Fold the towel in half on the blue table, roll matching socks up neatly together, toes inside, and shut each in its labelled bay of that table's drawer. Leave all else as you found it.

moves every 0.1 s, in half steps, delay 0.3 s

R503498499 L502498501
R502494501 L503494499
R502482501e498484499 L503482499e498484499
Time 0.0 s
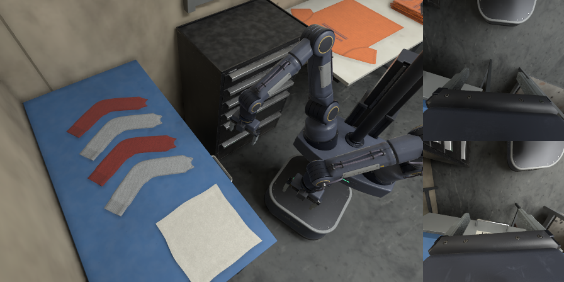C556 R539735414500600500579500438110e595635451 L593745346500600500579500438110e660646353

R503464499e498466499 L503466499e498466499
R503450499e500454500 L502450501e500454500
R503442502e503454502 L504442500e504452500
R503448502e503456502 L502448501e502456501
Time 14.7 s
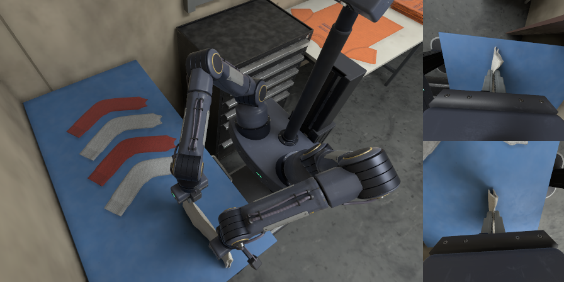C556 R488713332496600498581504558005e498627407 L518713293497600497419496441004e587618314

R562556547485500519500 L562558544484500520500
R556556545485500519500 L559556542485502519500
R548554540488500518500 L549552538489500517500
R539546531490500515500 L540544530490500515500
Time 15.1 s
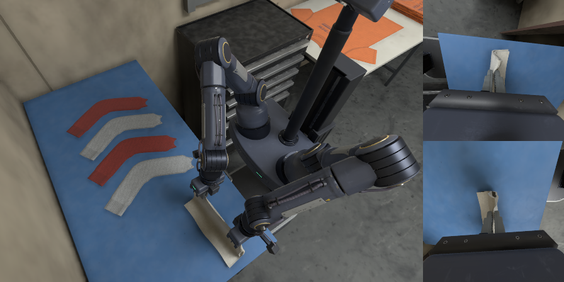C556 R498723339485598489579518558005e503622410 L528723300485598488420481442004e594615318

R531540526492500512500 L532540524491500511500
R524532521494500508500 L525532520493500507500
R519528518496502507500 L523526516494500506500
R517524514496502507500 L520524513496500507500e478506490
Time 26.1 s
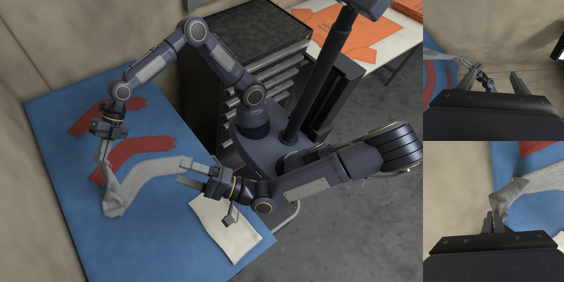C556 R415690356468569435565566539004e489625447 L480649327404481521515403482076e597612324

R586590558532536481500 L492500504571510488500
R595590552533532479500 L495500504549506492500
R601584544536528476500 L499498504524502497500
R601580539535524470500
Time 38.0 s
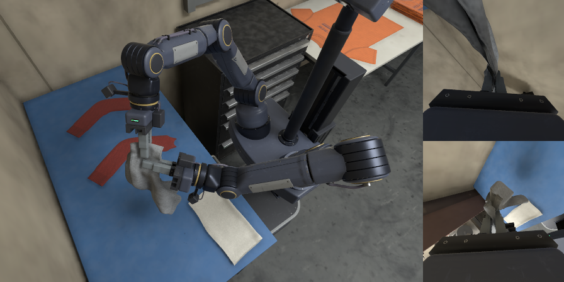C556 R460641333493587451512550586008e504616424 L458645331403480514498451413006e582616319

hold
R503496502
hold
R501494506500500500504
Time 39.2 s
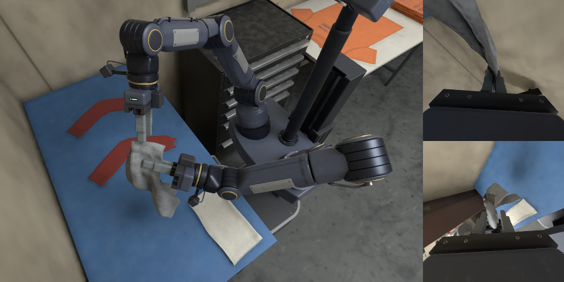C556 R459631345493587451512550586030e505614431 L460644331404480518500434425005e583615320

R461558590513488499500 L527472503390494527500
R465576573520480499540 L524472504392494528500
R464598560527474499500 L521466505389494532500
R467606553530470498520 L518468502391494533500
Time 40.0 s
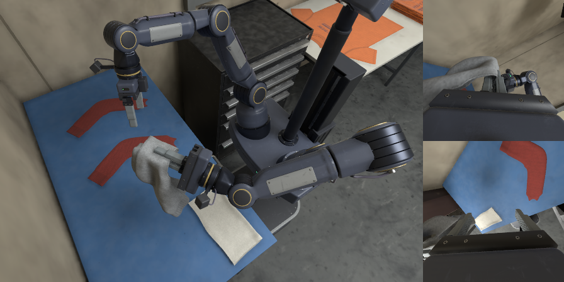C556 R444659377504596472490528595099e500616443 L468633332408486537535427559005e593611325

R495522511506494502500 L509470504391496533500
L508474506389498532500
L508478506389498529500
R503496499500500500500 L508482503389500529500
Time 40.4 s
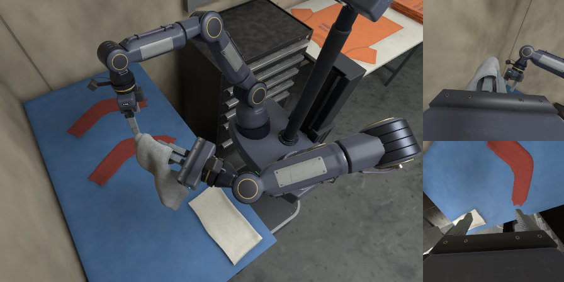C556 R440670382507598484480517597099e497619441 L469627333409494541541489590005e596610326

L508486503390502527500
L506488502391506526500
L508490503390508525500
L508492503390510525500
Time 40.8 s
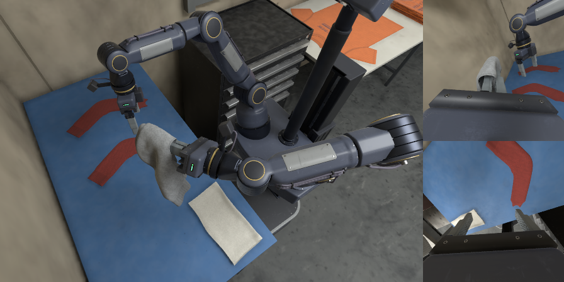C556 R440670382507598484480517596099e496619441 L470623333409509540534571562005e600610329

L508494503388512523500
L506496502389514522500
L507498500389516522500
L507500500390518520500
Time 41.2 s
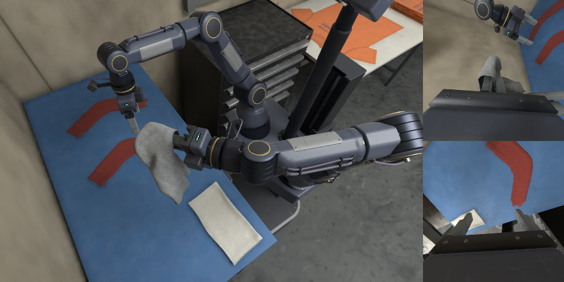C556 R440670382507598484480517596099e496619441 L471621334408522533519597489005e602609330

L507500500387518518500
L507500500388518516500
L507502497389518515500
L508504496387518513500
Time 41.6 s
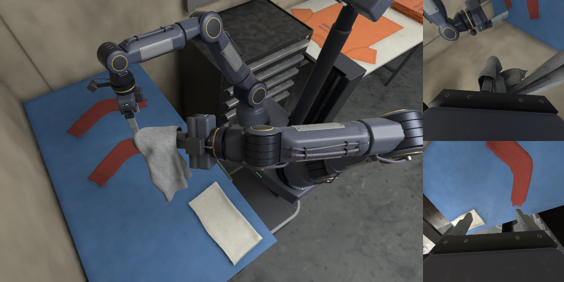C556 R440670382507598484480517596099e496619441 L472621334408531523501561421005e604609331

L508504496390516510500
L508506496387514506500
L504512493388512505500
L503516492385510502500
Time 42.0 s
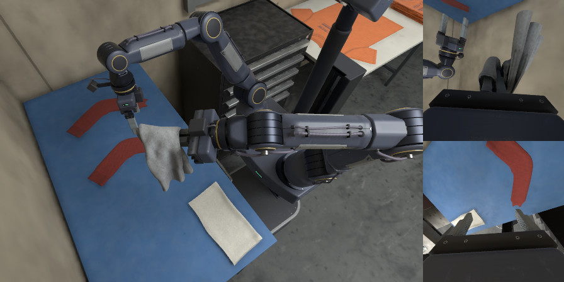C556 R440670382507598484480517596099e496619441 L473622333407535508487486402005e606609332

L503522492393508498500
L502526494397504496500
L499538494404502493500
L497550498410498490500
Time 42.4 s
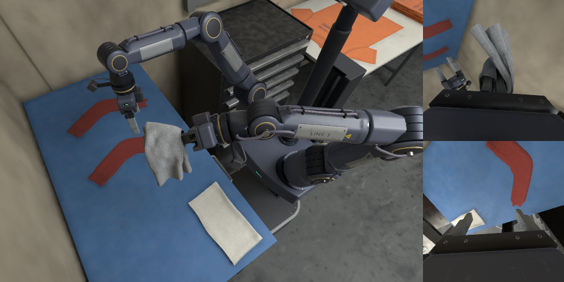C556 R440670382507598484480517596099e496619441 L474625332406533491481427434005e607609333

L494562501419496489500e466492523
L490584508433494491500
L486608517451492494500
L482626519472490498500
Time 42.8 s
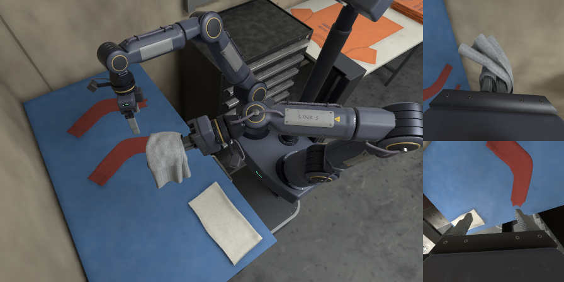C556 R440670382507598484480517596099e496619441 L473634331408526472475404492006e605608335

R504500498 L482626524491492503500
R510504485502498501500 L483628525506492506500
R518510466502496501500 L485624526513494509500
R531520436503492502500 L484618523518494510500
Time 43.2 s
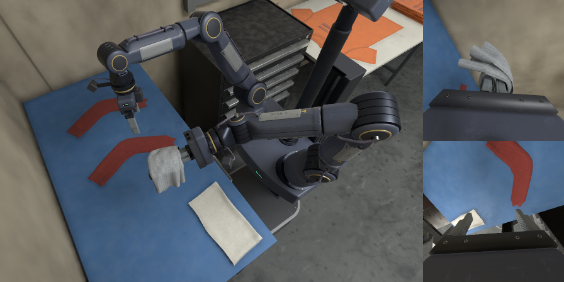C556 R440670382507598484480517596099e496619441 L469657334411520460471406518006e591607341

R542528413505488503500 L485608522518496510500e395538523
R550534394507486504500 L490578515513496509500e422534520
R553536389506486506497 L496550509510498507500e449526511
R556536388509482508500 L499522504
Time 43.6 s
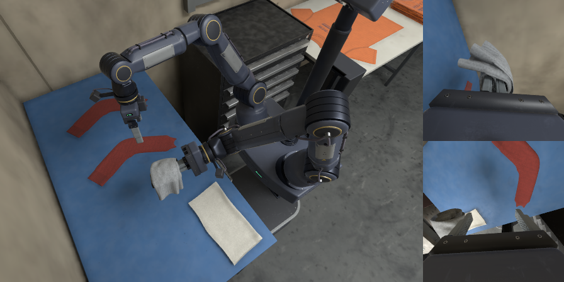C556 R444673373507599486476515596099e496619437 L465682339411518457476403508006e569611345

R554536394512480508489 L503506502
R544542414514482507500
R532552437512486508497
R519560465507492504500
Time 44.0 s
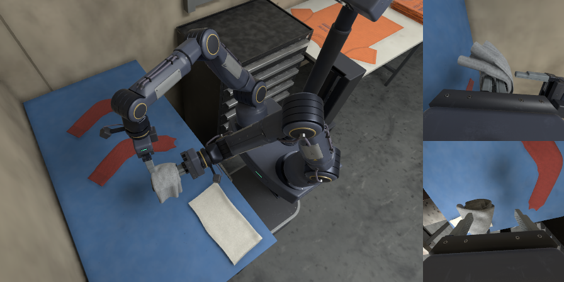C556 R454681350504600493464508593089e494622423 L464692341411518457480402502006e557617348

R509562487e498510482
R503550499e497506493
R503534502499500502490 L502498501
R502516501499500502490
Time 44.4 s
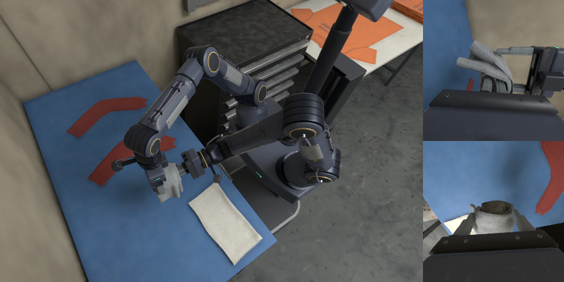C556 R460694338501600500456500590085e494628408 L464692341411518457479402502006e557616348

R502504501500500500490
R502502501500500500490
R502502501500500500490
hold
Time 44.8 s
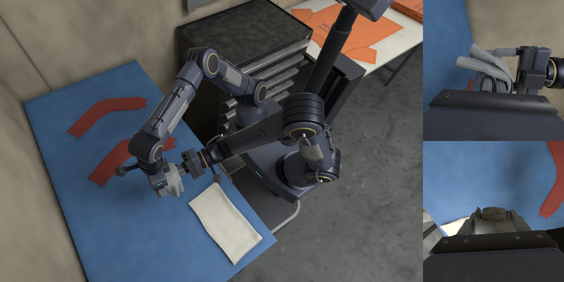C556 R460699338500600500456500590075e494629408 L464692341411518457479402502006e557617348

R502500501500500500490
R502502501500500500490
R502502501500500500490
R502502501500500500490
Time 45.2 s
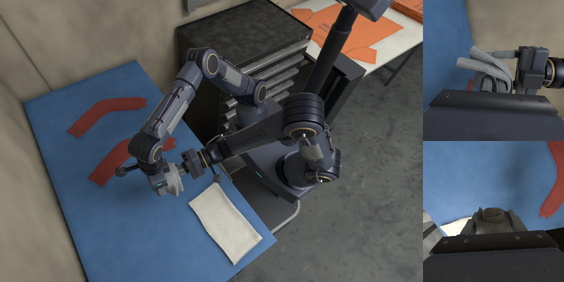C556 R460699339500600500456500590065e494629408 L464692341411518457479402502006e557616348

R503502499500500500490 L502498501500500500510
R503502502500500500490 L502498501500500500508
R502500501500500500490
R502500501500500500490 L504496501
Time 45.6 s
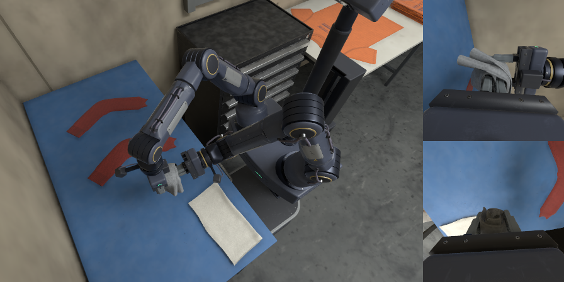C556 R460700338501600500456500590045e494629408 L464692341411518457479402502006e557616348

R502500501500500500490
R503498502499500502490 L503498499500500500497
R503498502499500502490 L502498501500500500493
R503498502500498500490
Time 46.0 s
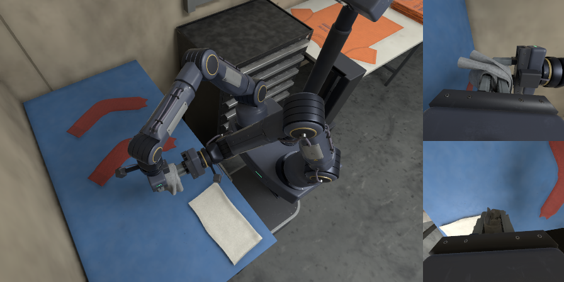C556 R460700338501600500456500590028e494629408 L465692341411518458479402502013e557616348

R503500502503498499490 L501498498499498502506
R503500502502500501490
R503500502500500500491
R502500504500500500491
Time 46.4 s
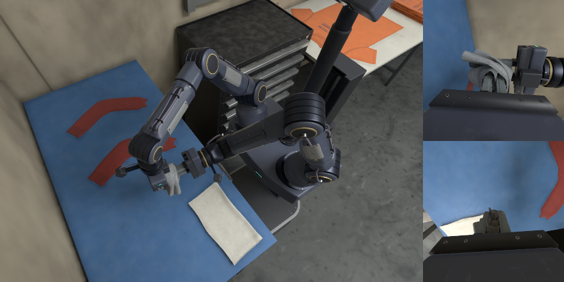C556 R460700338500600500456501590019e494629408 L465692341411518458479402502007e557616348

hold
hold
hold
hold
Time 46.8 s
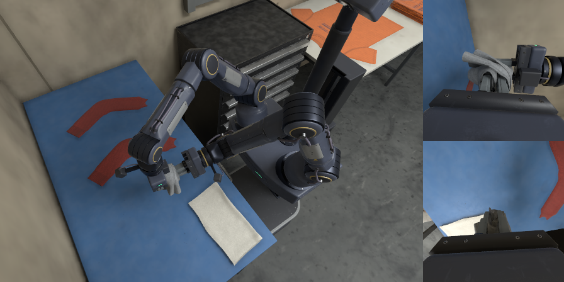C556 R459700338500600500456500590017e494629408 L465692342411518458479402502012e557616349

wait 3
R496500499 L508496498
R486502496 L518494502
R470506487 L531492511
R456508483 L544490517
R446512495 L557484512
R446512516 L562474494
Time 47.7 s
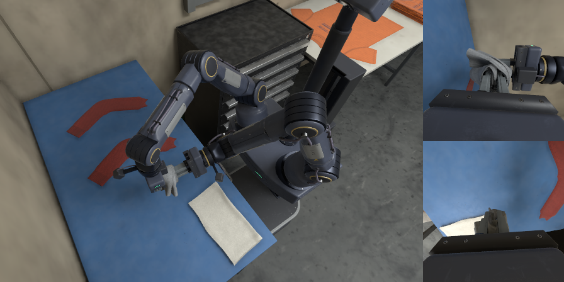C556 R457701337500600500456500590015e493630407 L467691342411518457479402502013e558616349

R461514551505498503500 L565462464502498497500
R484516581510496507500 L564450437504496493500
R519520604517492511500 L554440413508492484500
R550524616522490515500 L540434401513488477500
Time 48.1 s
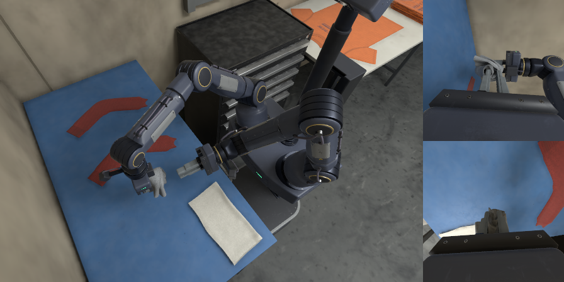C556 R446703338500600500456500590015e489637403 L478687342411518457479402502013e566612348

R568526618526490515500 L525432401516484472500
R571526620528490516500 L516436407516486472500
R571528620529490515500 L510450432513490477500
R568530613529490515500 L507468457508494484500
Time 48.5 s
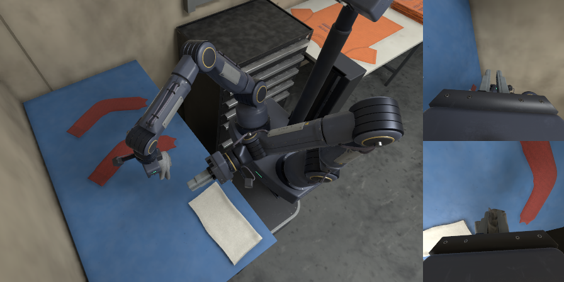C556 R453709362490598514451483586015e494624418 L488674322419534452466407492013e597607336

R558540600529492515500 L505484479504496491500
R545552576528494516500
R528570545526496515500
R515580517523498516500
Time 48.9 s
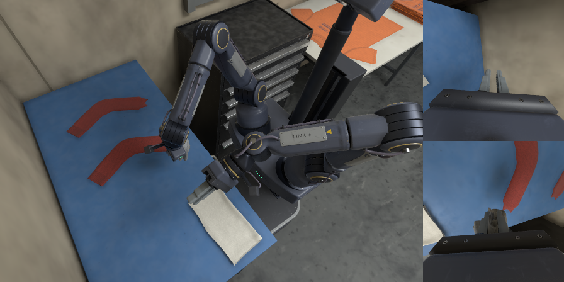C556 R466716385478592532449462577015e503617426 L489666311426547451455412483013e604608335

R512578496518498512500
R517568482512498508500e495540417
R522552474
R527538467
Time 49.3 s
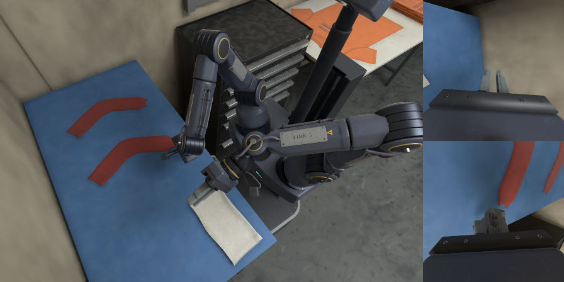C556 R470729390469584544452446569014e501620417 L489666311427547451455412483013e604608335

R528528466
R525520466
R521514473
R513506480499500502536
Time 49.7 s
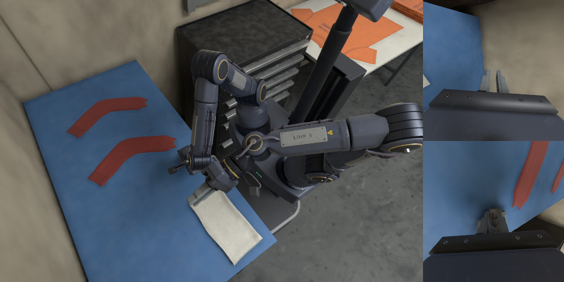C556 R475740383467582547452443567014e501628401 L489666311427547451455412483013e604608335

R507496486
R504488486498500499500
R502488494
hold
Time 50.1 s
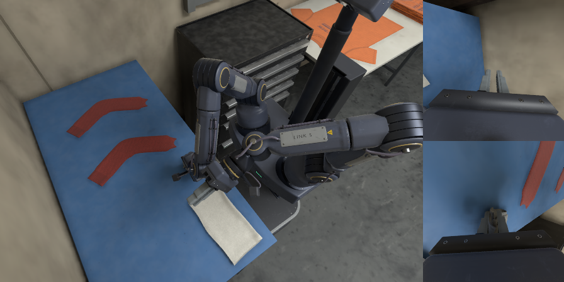C556 R478742379467582547453442567014e502630397 L489666311427547451455412483013e604608335

hold
hold
hold
R506506494
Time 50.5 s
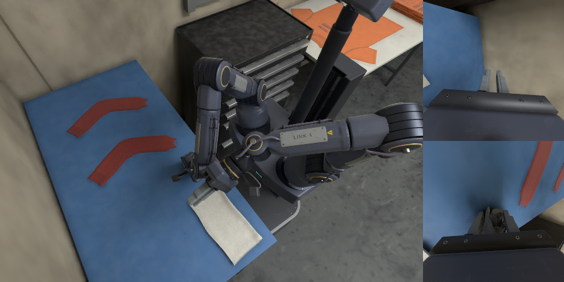C556 R477739379467581548453442567048e502629397 L489666311427547451455412483013e604608335

hold
hold
hold
hold
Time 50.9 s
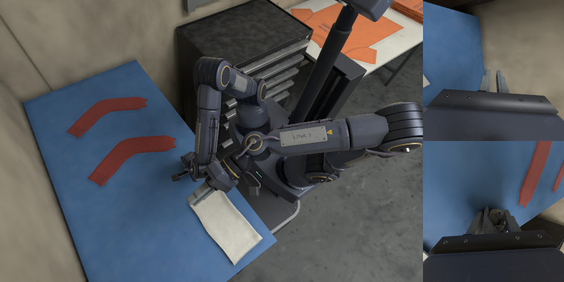C556 R477739379467581548453442566048e502629397 L489666311427547451455412483013e604608335

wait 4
R507498486495500497506
R506486473492500494500
R503462463485500490500
R499440466478500485500
R495422482468502479500
R487414501461508476500
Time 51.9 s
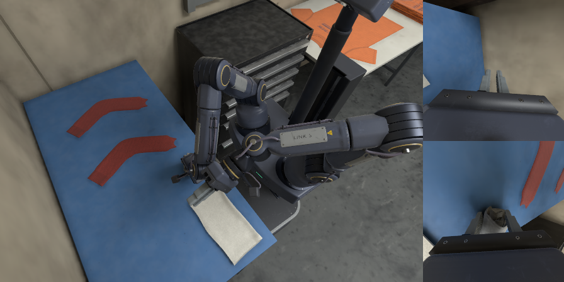C556 R478736374470585544451447569054e502628400 L489666311427547451455412483013e604608335

R469430539463522480500
R451456569470538487497
R434484595479554495500
R422504612487566501500
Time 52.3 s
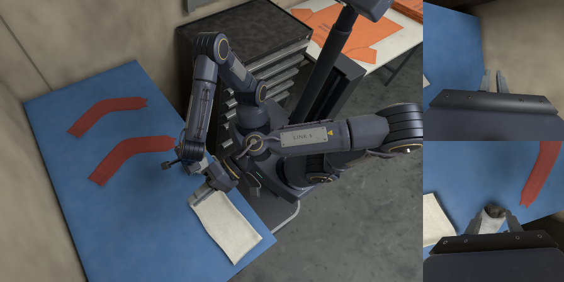C556 R475721374485596523451473583054e501619422 L489666311427547451455412483013e604608335

R417516623492570502500
R418516621492570504497
R417514623494572506500
R417516623494572506500
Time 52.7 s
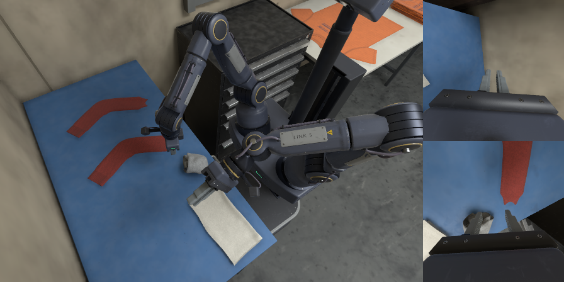C556 R462720392494599516484483597051e500617435 L489666311427547451455412483013e604608335

R416516622492572504500
R418516618492570504500
R417516620492570504500e463526516
R416516617492570504496
